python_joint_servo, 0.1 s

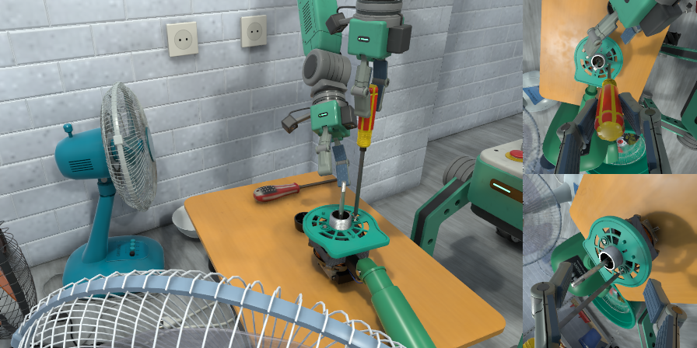R joints 76 38 56 95 47 5 146, 495 -142 410, 29 64 -71, -73 -33 -60, 80. L joints 97 -9 61 71 107 65 7, 485 -85 559, -1 1 -100, -92 -38 1, 24. Torso joints 37. Base. Camera 936 429 788, -40 -79 -46, -89 46 0
right.servo_j([1.319, 0.671, 0.969, 1.659, 0.825, 0.087, 2.547])
right.gripper.move(0.080)
left.servo_j([1.686, -0.157, 1.073, 1.248, 1.870, 1.133, 0.131])
left.gripper.move(0.024)
torso.move(0.037)
base.move(0.000, 0.000, 0.000)

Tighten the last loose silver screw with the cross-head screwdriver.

right.servo_j([1.320, 0.671, 0.968, 1.658, 0.826, 0.086, 2.547])
left.servo_j([1.655, -0.148, 1.110, 1.242, 1.817, 1.165, -0.399])
left.gripper.move(0.000)
